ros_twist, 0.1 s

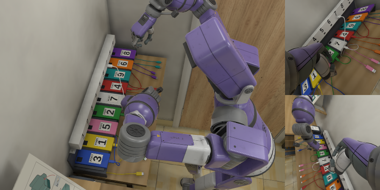R 398 -224 1264, 0 0 -100, 70 71 -1, 4, tips 18 33 107, 18 61 108, 6 44 74, -10 40 66. L 420 -58 995, -1 6 -100, -92 39 4, 5, tips 17 -33 107, 18 -62 108, 6 -43 74, -10 -40 66. Base. Camera 256 595 2078, 10 -57 -82, -98 -17 0

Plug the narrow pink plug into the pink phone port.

right_twist: {linear: {x: 0.000, y: 0.000, z: 0.000}, angular: {x: 0.00, y: 0.00, z: 0.00}}
right_gripper: {position: 0.004}
right_thumb: {thumb_x: 0.000, thumb_y: 0.000, thumb_z: 0.000}
right_index: {index_x: 0.000, index_y: 0.000, index_z: 0.000}
right_middle: {middle_x: 0.000, middle_y: 0.000, middle_z: 0.000}
right_ring: {ring_x: 0.000, ring_y: 0.000, ring_z: 0.000}
left_twist: {linear: {x: -0.043, y: -0.166, z: -0.090}, angular: {x: -0.09, y: 0.12, z: -1.66}}
left_gripper: {position: 0.005}
left_thumb: {thumb_x: 0.000, thumb_y: 0.000, thumb_z: 0.000}
left_index: {index_x: 0.000, index_y: 0.000, index_z: 0.000}
left_middle: {middle_x: 0.000, middle_y: 0.000, middle_z: 0.000}
left_ring: {ring_x: 0.000, ring_y: 0.000, ring_z: 0.000}
cmd_vel: {linear: {x: 0.000, y: 0.000}, angular: {z: 0.00}}
